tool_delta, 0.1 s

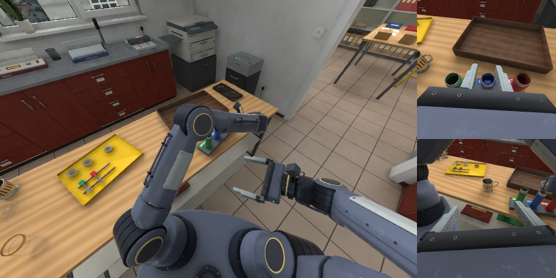R 117 444 208, -82 36 44, 42 -12 90, 110. L 56 514 539, -68 47 56, 66 6 74, 35. Base. Camera 685, 0 78 63, 100 0 0

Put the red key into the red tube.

R500500501500500500500 L525453519493483527500 B500500500
